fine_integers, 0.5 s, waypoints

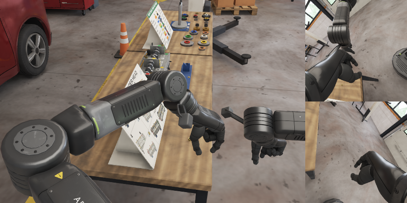R 515 -101 235, 1 0 -100, 61 -79 0, 11, tips 15 28 124, 15 66 125, 6 43 74, -10 40 66, -21 39 59. L 447 92 348, 0 0 -100, -7 100 0, 11, tips 16 -28 125, 15 -66 126, 7 -43 74, -9 -40 66, -22 -39 60. Base. Camera -88 273 860, 83 -7 -55, -9 -100 -1
51482,-10121,23470,-29762,-10059,-108,1103,1488,2835,12410,1535,6565,12540,611,4309,7372,-998,4013,6607,-2098,3904,5943,44741,9242,34831,1160,-31390,49,1139,1555,-2822,12466,1482,-6582,12558,666,-4338,7383,-948,-4006,6550,-2151,-3883,5969,0,0,0

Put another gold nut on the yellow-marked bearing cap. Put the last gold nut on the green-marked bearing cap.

51464,-10320,23470,-29674,-10242,-48,1108,1411,2812,12425,1520,6526,12535,666,4306,7356,-1003,4018,6539,-2117,3949,5786,44705,8843,34831,1168,-31423,106,1134,1582,-2833,12469,1440,-6610,12593,653,-4321,7345,-947,-4007,6531,-2131,-3916,5952,2287,2221,-146
